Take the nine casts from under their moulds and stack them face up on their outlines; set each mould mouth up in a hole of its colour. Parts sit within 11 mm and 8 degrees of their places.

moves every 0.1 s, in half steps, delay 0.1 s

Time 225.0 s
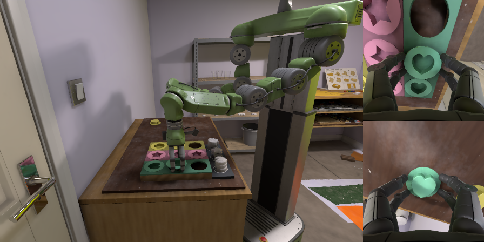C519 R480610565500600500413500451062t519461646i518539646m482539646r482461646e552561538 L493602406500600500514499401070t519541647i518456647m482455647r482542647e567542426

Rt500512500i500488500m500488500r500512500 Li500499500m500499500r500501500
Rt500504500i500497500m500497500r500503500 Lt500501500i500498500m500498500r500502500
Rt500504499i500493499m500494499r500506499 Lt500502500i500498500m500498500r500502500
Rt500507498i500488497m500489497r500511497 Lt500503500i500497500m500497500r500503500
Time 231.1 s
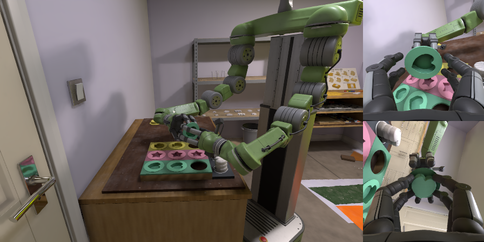C519 R506575421556500417528406519036t519474646i518526646m482526646r482473646e540561506 L509574416443501582576537553083t519549647i518450647m482450646r482549647e603562414

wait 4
L500500503
hold
L501498501
hold
hold
hold
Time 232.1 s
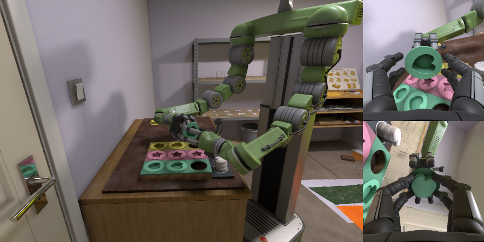C519 R506575421556500417528406519036t519474646i518526646m482526646r482473646e540561506 L508574416443501582576537553083t519549647i518450647m482450646r482549647e603562414

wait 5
L503500500
hold
Ri501489498m501489498r501513497
hold
hold
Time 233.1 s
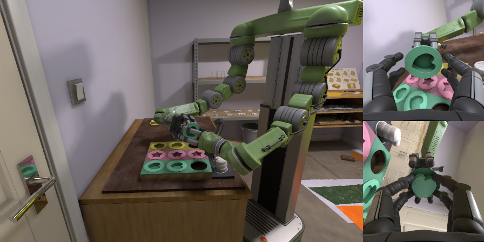C519 R506575421556500417528406519036t519474646i518526646m482527646r482474646e540561506 L508574416443501582576537553083t519549647i518450647m482450646r482549647e603562414

L503498503
Rt499507498i501489497m501488497r501512497
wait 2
Lt500494500i500504500m500504500r500496500
hold
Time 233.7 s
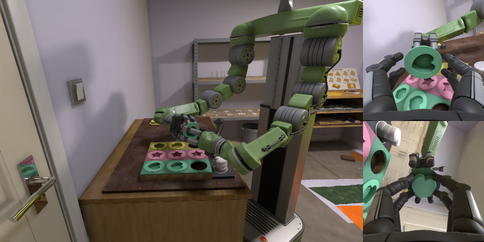C519 R506575421556500417528406519036t518474646i518526646m482527646r482474646e540561506 L509574416443501582576537553081t519548647i518451647m482451646r482549647e603562414

Lt500494500i500504500m500504500r500496500
Li500504500m500504500r500496500
Lt500497500i500504500m500504500r500496500
Lt499497500i500504500
Lt499496500i500504500m500504500r500497500
Lr500497500
Lt500496500r500496500
hold
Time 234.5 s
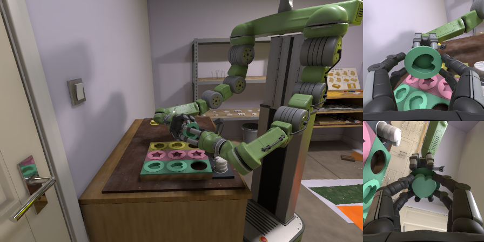C519 R506575421556500417528406519036t518474646i518526646m482527646r482474646e540561506 L509574416443501582576537553071t518542647i518455647m482456646r482542647e603562414

hold
Rt500504499i500494499m500494499r500506499 L501496501
R503496503t500499500i500499500m500499500r500501500
Ri500501500m500501500r500499500 L501496501
R500496506501500501500t500499500i500502500m500502500r500499500 L504496498
R486504531503502505500t500498500i500502500m500502500r500498500 L509500490496502499500
